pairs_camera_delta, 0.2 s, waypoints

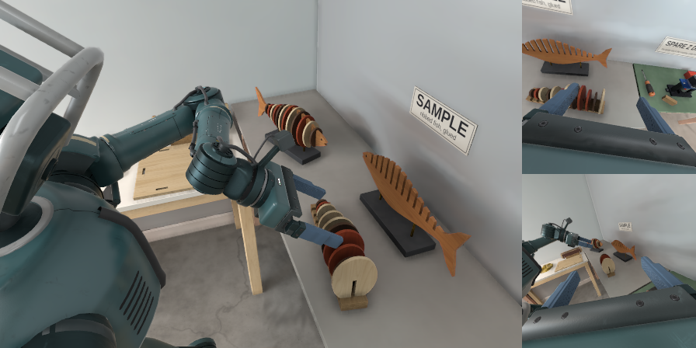R 161 271 227, 16 -53 83, 99 5 -16, 110. L 107 68 577, 86 37 36, 8 60 -80, 105. Base. Camera 681, -8 -80 -60

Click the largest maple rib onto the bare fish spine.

R: position x=+0 y=+0 z=+0 | L: position x=+6 y=+11 z=+10 rotation rx=+0.0 ry=+0.3 rz=-0.4 grip=-35 | base forward=+0 left=+0 turn_left=+0.0
